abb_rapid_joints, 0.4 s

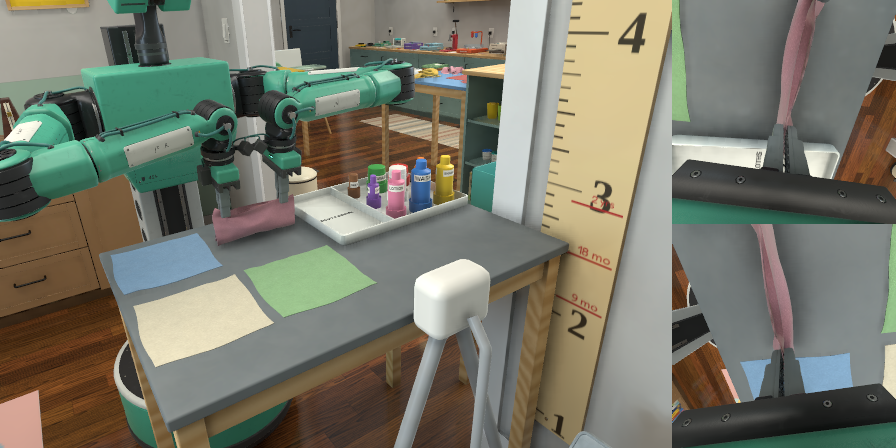R joints 86 19 -83 118 97 -95 12, 394 8 85, -13 0 -99, 99 -5 -13, 3. L joints 95 44 -92 129 101 -89 -8, 404 149 86, -13 0 -99, -99 4 13, 3. Torso joints 515. Base. Camera 1374 -317 489, -77 49 -41, 55 83 -5
T_ROB_R: MoveAbsJ [86.2,18.7,-83.5,117.8,96.7,-95.0,12.4], vmax, fine, tool0;
T_ROB_R: g_MoveTo 2.6;
T_ROB_L: MoveAbsJ [94.9,44.2,-92.1,128.6,100.7,-89.4,-8.4], vmax, fine, tool0;
T_ROB_L: g_MoveTo 3.2;
Set_torso [515.3];
Set_base [0.0,0.0,0.0];

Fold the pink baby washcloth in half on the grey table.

T_ROB_R: MoveAbsJ [84.0,19.4,-83.3,112.1,99.1,-95.4,6.3], vmax, fine, tool0;
T_ROB_R: g_MoveTo 5.4;
T_ROB_L: MoveAbsJ [92.9,42.7,-92.7,121.9,103.4,-90.8,-13.5], vmax, fine, tool0;
T_ROB_L: g_MoveTo 5.7;
